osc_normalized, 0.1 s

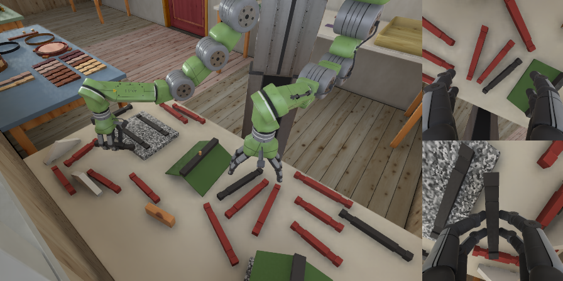R 405 -643 65, 0 -1 -100, 100 5 0, 16, tips 18 -16 146, 18 16 146, -18 16 146, -18 -16 146. L 526 -75 178, 0 0 -100, 0 -100 0, 126, tips 18 74 147, 18 -74 147, -18 -74 147, -18 74 147. Base. Camera 1004 -125 756, -70 -13 -70, -19 98 0

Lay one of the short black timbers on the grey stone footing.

[-0.137, -0.008, 0.001, 0.005, 0.002, 0.201, 0.98, 0.000, 0.000, 0.000, 0.000, 0.000, 0.000, 0.000, 0.000, 0.000, 0.000, 0.000, 0.000, -0.002, 0.001, 0.001, 0.000, 0.000, 0.000, -1.00, 0.000, 0.000, 0.000, 0.000, 0.000, 0.000, 0.000, 0.000, 0.000, 0.000, 0.000, 0.000, 0.000, 0.000, 0.000]
